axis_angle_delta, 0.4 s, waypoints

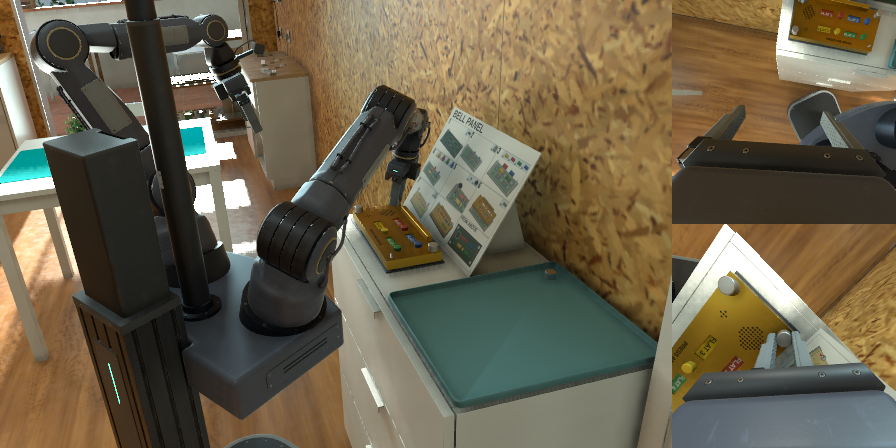R 622 6 865, -5 20 -98, 97 24 0, 22. L 336 213 1123, 27 -15 -95, -50 -86 0, 110. Base. Camera -556 -874 1493, 66 62 -43, 66 -75 -7

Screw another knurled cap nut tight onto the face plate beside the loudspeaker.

right position: 0.0 -0.1 0.0; rotation: -0.75 0.64 0.14 0.2; gripper: 3.7
left position: 0.0 0.0 0.0; rotation: 0.79 -0.61 0.00 0.1
base: 0.0 0.0 0.0
